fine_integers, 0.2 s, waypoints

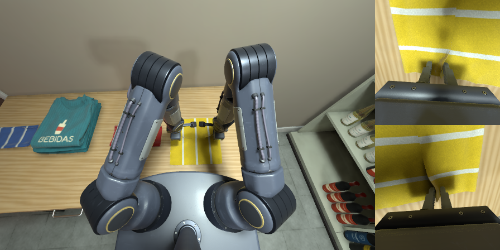R 421 -155 827, 22 0 -98, 98 0 22, 13. L 420 57 827, 22 0 -98, -98 0 -22, 26. Base. Head 0 60. Camera 40 0 1592, 49 0 -87, 0 -100 0
42130,-15464,82684,21048,21053,2326,1278,41974,5720,82704,-21043,21053,-2262,2612,0,0,0,-16,10520

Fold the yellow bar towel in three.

41628,-15494,82720,21103,21114,2231,2586,41471,5691,82747,-21094,21105,-2160,2597,-6,13,-1,-4,10520
